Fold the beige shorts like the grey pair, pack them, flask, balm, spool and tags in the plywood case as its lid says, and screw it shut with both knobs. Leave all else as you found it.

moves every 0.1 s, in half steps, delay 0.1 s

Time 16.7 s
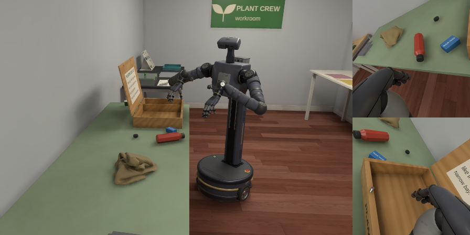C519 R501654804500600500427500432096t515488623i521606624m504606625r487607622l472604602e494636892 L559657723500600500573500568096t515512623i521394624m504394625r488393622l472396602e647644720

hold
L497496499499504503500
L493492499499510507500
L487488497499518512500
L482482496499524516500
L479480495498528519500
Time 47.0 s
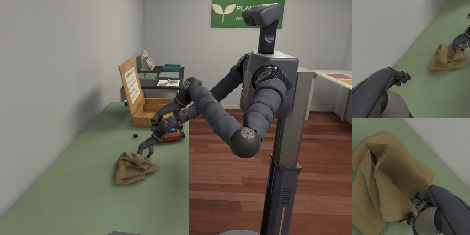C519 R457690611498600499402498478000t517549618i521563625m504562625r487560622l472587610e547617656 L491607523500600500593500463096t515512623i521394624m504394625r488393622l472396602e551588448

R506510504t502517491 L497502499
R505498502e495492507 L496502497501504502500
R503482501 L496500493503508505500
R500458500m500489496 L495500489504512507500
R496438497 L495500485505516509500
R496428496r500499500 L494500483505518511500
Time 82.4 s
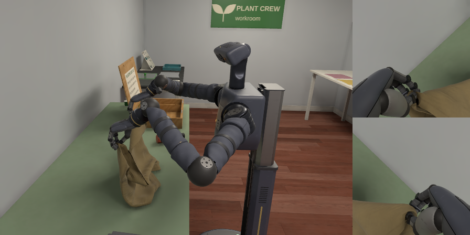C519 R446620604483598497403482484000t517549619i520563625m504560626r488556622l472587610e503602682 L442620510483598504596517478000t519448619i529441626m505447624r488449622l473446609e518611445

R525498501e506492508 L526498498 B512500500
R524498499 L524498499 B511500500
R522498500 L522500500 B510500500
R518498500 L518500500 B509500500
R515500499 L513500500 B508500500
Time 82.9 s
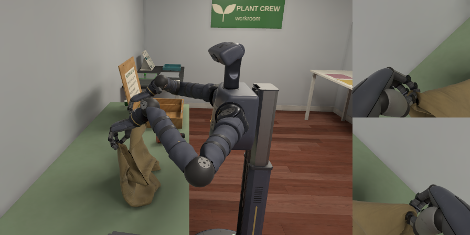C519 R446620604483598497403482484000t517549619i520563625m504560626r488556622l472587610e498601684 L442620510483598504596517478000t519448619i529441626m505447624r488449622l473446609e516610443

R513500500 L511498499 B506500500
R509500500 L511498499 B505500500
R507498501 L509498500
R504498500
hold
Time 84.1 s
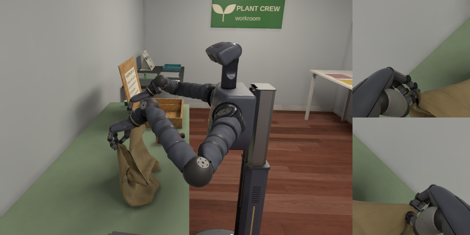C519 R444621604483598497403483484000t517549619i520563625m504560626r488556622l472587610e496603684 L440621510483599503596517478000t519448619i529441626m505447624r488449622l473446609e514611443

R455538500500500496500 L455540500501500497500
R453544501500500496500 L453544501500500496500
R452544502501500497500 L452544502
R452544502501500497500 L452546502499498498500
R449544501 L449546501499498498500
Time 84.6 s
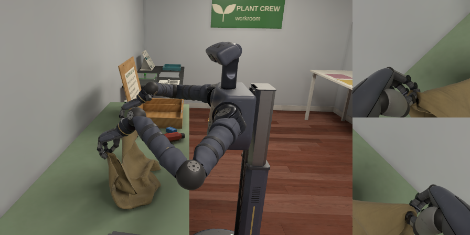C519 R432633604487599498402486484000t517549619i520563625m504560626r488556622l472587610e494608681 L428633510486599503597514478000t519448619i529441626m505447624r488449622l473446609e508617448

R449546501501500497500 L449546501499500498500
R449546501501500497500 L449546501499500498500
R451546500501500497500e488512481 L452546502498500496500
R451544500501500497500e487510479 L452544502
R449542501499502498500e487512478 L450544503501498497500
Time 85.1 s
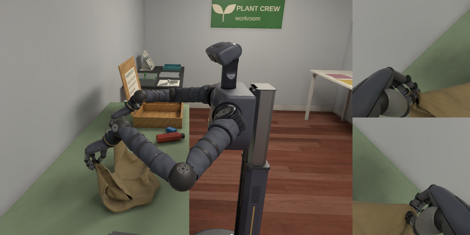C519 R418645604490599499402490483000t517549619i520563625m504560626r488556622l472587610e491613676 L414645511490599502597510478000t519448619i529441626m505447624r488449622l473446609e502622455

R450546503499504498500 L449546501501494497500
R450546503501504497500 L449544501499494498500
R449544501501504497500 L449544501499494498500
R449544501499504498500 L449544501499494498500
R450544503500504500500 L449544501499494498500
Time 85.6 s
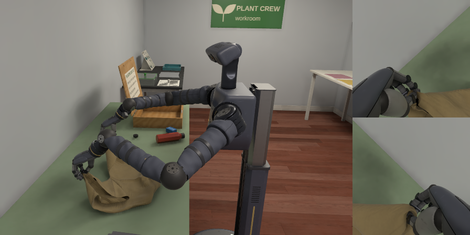C519 R404658605493600499401493487000t517549619i520563625m504560626r488556622l472587610e487617667 L400658511493600502598507483000t519448619i529441626m505447624r488449622l473446609e494627465

R450546503502504499500 L450544503499496498500
R449546501501506497500 L450546503499496498500
R451546500 L452548502499494498500
R453546501499504498500 L453548501499494498500
R456546502501506497500 L456544502499496498500
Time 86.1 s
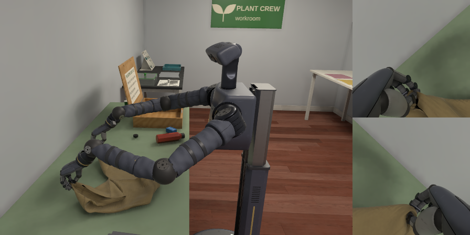C519 R391670606495600499401495490000t517549619i520563625m504560626r488556622l472587610e482621655 L387671512496600501599504487000t519448619i529441626m505447624r488449622l473446609e486629478

R458542501 L459542503500496500500
R464538500500504500500 L465538502500496500500
R471532501 L470532499498496501500
R485518501 L482516500498498501500
hold
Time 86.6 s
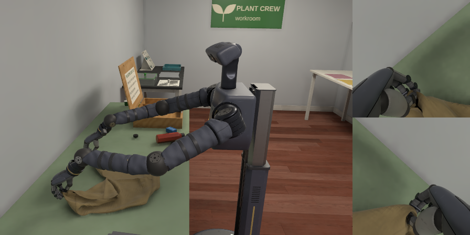C519 R381681606497600499400497494000t517549619i520563625m504560626r488556622l472587610e479623643 L377681512497600500599503490000t519448619i529441626m505447624r488449622l473446609e480628490

hold
hold
hold
R498502501 Lm500507497
Rt501512493i501485494m500492496r500503500l500502499 Lt499487493i491516494m499503498r499496500l499497501
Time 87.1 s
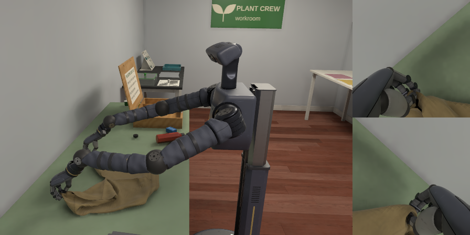C519 R381681606496600500400496494000t517549619i520563625m504560626r488556622l472587610e479623643 L377681512497600500599503490000t519448619i529441626m505447624r488449622l473446609e480628490

Rt499492502i501499499m500504499r500507500l501494501 Lt497509502i493502498m499490501r499485501l498487501
R502498499t498472505i501512500m500513499r499520501l501493500 Lt497531506i493486500m500480502r499476500l499478500
Rt498467506i500516501m500517500r499516500l500496499 Lt498537506i497483499m500482501r500480500l500482500
Rt498470503i500516500m500515500r500510500 Lt499536504i497481500m501483501r501489499l501489499
Rt499487501i500507500m500508500r501507499 Lt499515501i499491500m500491500r501493499l501492499
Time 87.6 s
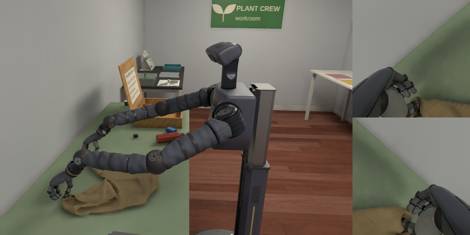C519 R381681606496600499400496494036t515523624i521574626m504574625r487573622l473580610e479623643 L377681512497600500599503490033t515476624i521427625m504429625r487426622l472426610e480628490

Rt500497500i500501500m500502500l500500499 Lt500504500i500498500
Lt500498500r500497500
Rr500501500
Lt500499500
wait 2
R498472501 L500474500
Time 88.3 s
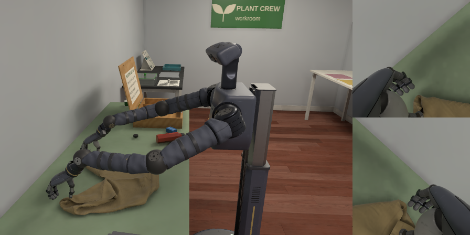C519 R381681606496600499400496494047t515516624i521578626m504578625r488578622l473580609e479623643 L377681512497600500599503490047t515485625i521422625m504422625r488422622l472420609e480628490

R498446501501500502500e496472518 L498446501501500502500
R503426501500500504500 L502426499500500504500e503474470
R512420505500500504500t500499500i500501500m500501500r500501500l500501500 L511420499500500504500t500501500i500499500m500499500r500499500l500499500
R524416508499498503500 L525418501501504502500
R538418510500494500500t500498500i500503500m500502500r500503500l500503500 L538418501500508500500t500502500i500498500m500498500r500498500l500498500
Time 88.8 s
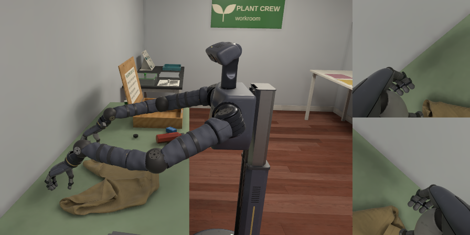C519 R382665606494600500400494494048t515515624i521578626m504578625r488578622l473581609e479615651 L378665512494600500599506490048t515485625i521422625m504421625r488421622l472419609e481623482

R554424513501492497500i500502500m500502500r500502500 L552424501499510498500l500498500
R564426515500492496500t500497500i500503500m500503500r500503500l500503500 L563428500500512496500t500503500i500497500m500497500r500497500l500497500
R569430517500492496500e523470563 L569430499500512496500m500498500
R572430518502490495500t500497500i500503500m500503500r500503500l500502500e522466556 L572430500500512496500t500503500i500497500m500497500r500497500l500497500
R572432518501490493500e523468551 L570430501499512494500
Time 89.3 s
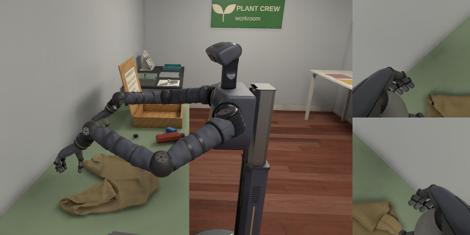C519 R398645610495600500401495487054t515512624i521581626m504581625r488582622l472584609e485608668 L394645512495600500598504481054t515488625i521419625m504418625r488418622l472416609e488619468

R572432518499490494500t500497500i500503500m500503500r500503500l500501500 L570430501501512493500t500503500i500497500m500497500r500497500l500498500
R573436517499490494500l500501500 L572434502501512493500i500498500
R578438517502490495500l500501500 L577440502499514494500m500499500
R582444517501488493500l500501500 L580444500499514494500e529474461
R586452515501488493500 L584450498499514494500
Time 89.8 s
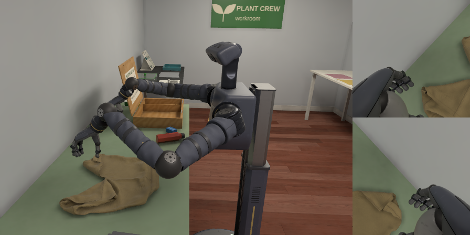C519 R418627615499600500402500478060t515509624i521584626m504584625r488585622l472586609e493602681 L414628512500600499595500469060t515491625i521416625m504415625r488415622l472413609e494612458

R589456516503486492500 L589454498498514492500
R589460516503486492500e534474537 L589460498498514492500
R586462515503486492500 L584462498498512492500
R581466513501488493500 L580464498499512494500
R571470511501490493500 L569468499499512494500
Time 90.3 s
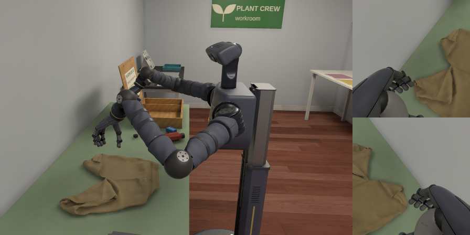C519 R442616619505600503406506466060t515509624i521585626m504585625r488585622l472587609e503597690 L437616511505600497591494459060t515491625i521416625m504416625r488415622l472413609e503607450

R556476510501492493500 L555474499499508494500
R532486506 L531486500
hold
L500500500
hold
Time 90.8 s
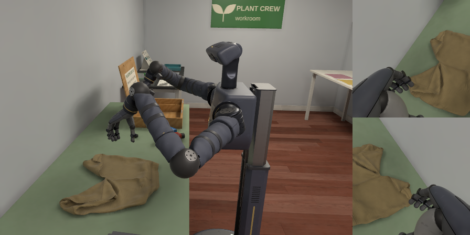C519 R452612621508600504408509462060t515509624i521585626m504585625r488585622l472587609e506595693 L447612510508600496589491455060t515491625i521416625m504416625r488415622l472413609e505606448

hold
R502498499
hold
R501498497
hold
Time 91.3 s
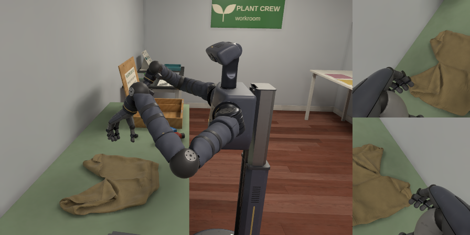C519 R452612620508600503408509462060t515509624i521585626m504585625r488585622l472587609e505595692 L447612510508600496589491455060t515491625i521416625m504416625r488415622l472413609e505606448

hold
R500498500
hold
R505508497 L504508504
R514526493499502503500 L514524511501500502500
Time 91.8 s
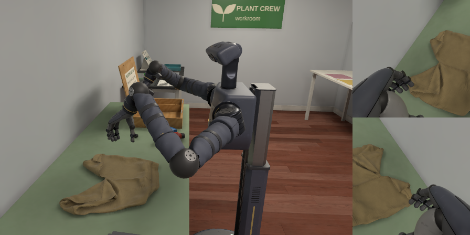C519 R452612620508600503408509462060t515509624i521585626m504585625r488585622l472587609e505595692 L447612511508600496589491455060t515491625i521416625m504416625r488415622l472413609e505606448

R524546486497504504500 L526546516502498504500
R537566479498508505500 L539566523503494505500
R544578476498508505500 L546578528503494505500
R546580475498508505500 L546580528503494505500
R543580474498508505500 L546580528503494505500
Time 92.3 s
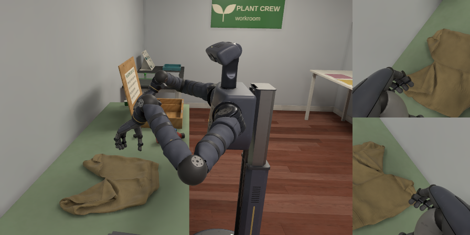C519 R460627615504600502406504467060t515509624i521585626m504585625r488585622l472587609e509603695 L456628516504600498590495458060t515491625i521416625m504416625r488415622l472413609e515612443

R543580474498510505500 L546580528503494505500
R542580472498510505500e498538492 L546580528503492505500
R541582470498512505500e491540487 L544580529503492505500
R538582469497514504500 L541580528502492504500
R526564476499512503500 L526556520501494502500
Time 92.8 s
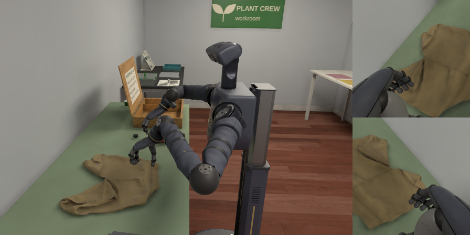C519 R471649607499600500403499477060t515509624i521585626m504585625r488585622l472587609e508614692 L468650524499600501593501464060t515491625i521416625m504416625r488415622l472413609e522619441

R510530488 L509524509
L501504502
R500500500
hold
hold
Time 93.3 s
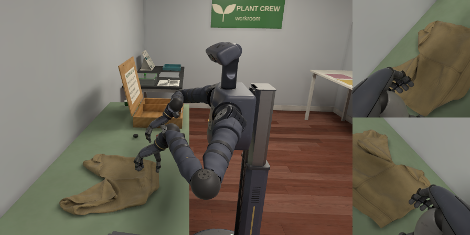C519 R473656605498600500402498481060t515509624i521585626m504585625r488585622l472587609e507617690 L470655526499600501594502466060t515491625i521416625m504416625r488415622l472413609e522621442

hold
hold
R498500501
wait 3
R496512497500502500500 L496512496498500496500
R495526494499506498500 L488528490497502495500
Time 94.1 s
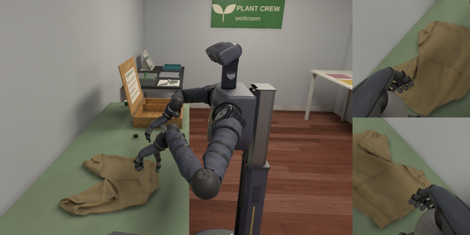C519 R473656605498600500402498481060t515509624i521585626m504585625r488585622l472587609e507618690 L470655526499600501594501466060t515491625i521416625m504416625r488415622l472413609e522621442

R489542488499508498500 L482546487495504491500
R487552484501510497500 L479556481495504489500
R488558481500510500500 L478560482496504488500
R491560482501510502500 L481562485496504488500e498510505
R498562483500508504500 L489564492495502491500e496514506
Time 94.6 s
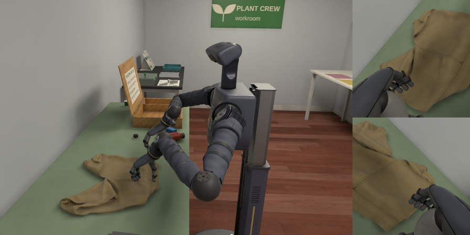C519 R470669601499600500401499489060t515509624i521585626m504585625r488585622l472587609e505627684 L465668522509600497592491463060t515491625i521416625m504416625r488415622l472413609e522624443

R504562485499506507500 L496562497497500495500
R504552487498504505500e504530487 L500552500498500496500
R504536489498504505500e502518490 L500536500
R502518495 L500518500
R502506499 L502506499
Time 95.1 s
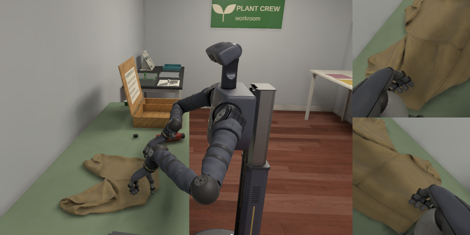C519 R470682598495600499400495494060t515509624i521585626m504585625r488585622l472587609e505634681 L464682521513599495592486462060t515491625i521416625m504416625r488415622l472413609e522628445

hold
hold
R500518500 L498514501
R499536498 L496528502
R499544498 L497536504
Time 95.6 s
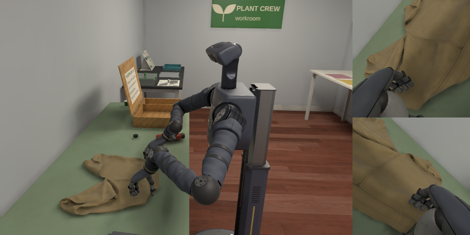C519 R471685598495600499400495494060t515509624i521585626m504585625r488585622l472587609e506635680 L464684521513599494592486462060t515491625i521416625m504416625r488415622l472413609e523629445

R499540498 L500534504
R501526497 L501520502
R502510499 L500506500
hold
hold
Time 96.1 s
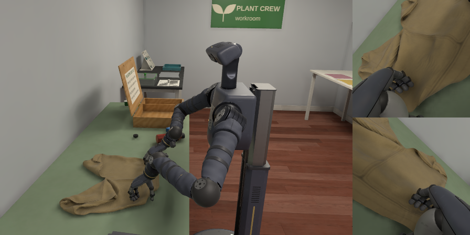C519 R470691597495600499400495494060t514510624i521585626m504585625r488585622l472587609e508638680 L464689521512599495592487462060t515491625i521416625m504416625r488415622l472413609e523631446

Rt501502500i500498500m500498500r500498500l500498500 L495502503
Rt501505500m500499500r500494500l500495500 L488502504m500498501
Rt501513500i500494500m500497500 L481502507
Rt501516499i500493500m500496500l500497500 L476502510i500498500
Rt502521497i500490499m500494499r500497500l500498500 L472502512
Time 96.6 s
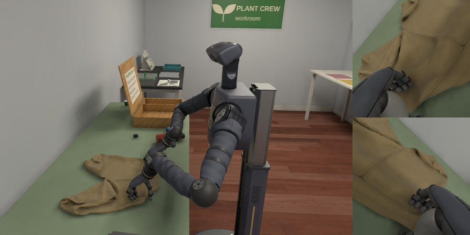C519 R471691597495600499400495494048t515518624i521579626m504582625r488580622l472582609e508638680 L461689523512599495592487462059t515491625i521416625m504417625r488415622l472413609e521633448

Rt501517497i500490499m500492499r500495500l500495500 L471502510m500497500
Rt501517496i500488498m500490499r500493500l500493500 L472502512
Rt501513497i500489498m500490499r500492500l500492500 L474502511
Rt501510497i499490498m500491499r500493500l500493500 L474502511m500497501
Rt500507498i499493498m500493499r500493500l500493500 L474502511
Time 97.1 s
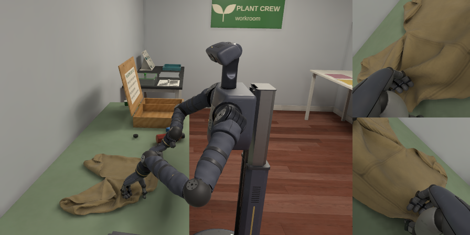C519 R470692597494600499400494494010t517542619i521564623m504569624r488571622l472572609e508638680 L454689526512599495592487462060t515491625i521416625m504416625r488415622l472413609e516635452

Rt500505499i500494499m500494500r500494500l501494500 L472502512
Rt500504499m500495500r500495500l501495500 L472502512i500498500
Rt500504499i500496500r500496500l500496500 L474502511
Rt500505499i500495500m500496500r500496500l500496500 L476502510
Ri500495499r500496500 L479502508
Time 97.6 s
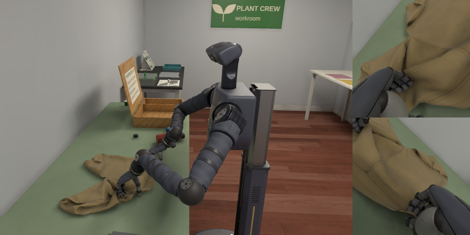C519 R470692597494600499400494494001t517545619i521559623m504563624r488564622l472565609e508638680 L447689529512599495592487462060t515491625i521415625m504416625r488415622l472413609e511637456

Rt500506498i500494498m500496499r500496500l500497500 L483504506
Rt500507497i500493498m500496499r500496500l500497500
Rm500496499
Lm500497500
Rt500508497i499492498m500497500r500498499l500499500
Rl500499500
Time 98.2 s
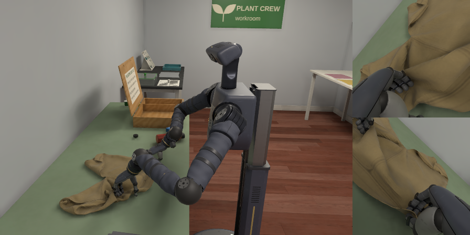C519 R470691597494600499400494494000t516546620i521559624m504558624r488558622l472560609e508638680 L445689530512599495592487462061t515491625i521415625m504415625r488415622l472413609e509638458

Rt501509497r500498500l500498500 Lm500497501
Ri500491497m500497499r500498500 Li499500500
Rt501510496r500498500l500498500
Rt501510496i500490497m500497499r500498500
Rm500497499r500498500
Rl500499500
Rt501511495i499489496m500497499r500498499 Li501500500
L502494499
L504478500501502502500
L509460504504504507500
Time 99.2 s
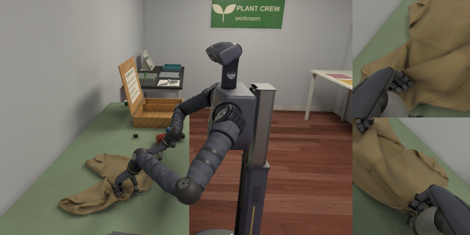C519 R470692597494600499400494494000t517546621i521559625m504556623r487556622l472557609e508638680 L445688530511599495591488462061t515491625i521415625m504413626r488415622l472413609e510637457

Rr500499500 L518444509505506511500m500501500
L531446518505510509500
L546460528504512507500m500502499
Rl500499500 L556472535503514505500e506492490
L558476536503514505500
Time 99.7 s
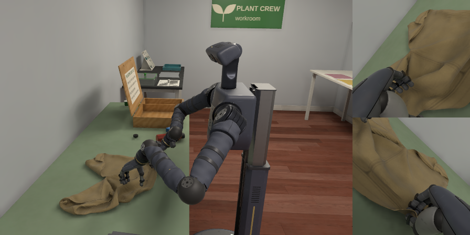C519 R470692597494600499400494494000t517546621i521559625m504556623r487555622l472557609e508638680 L455676535503600498588496453061t515491625i521415625m504415625r488415622l472413609e512634453

L550478533503512505500
L539484525502510504500
L524490517
L510496506502502499500
Rm500497499
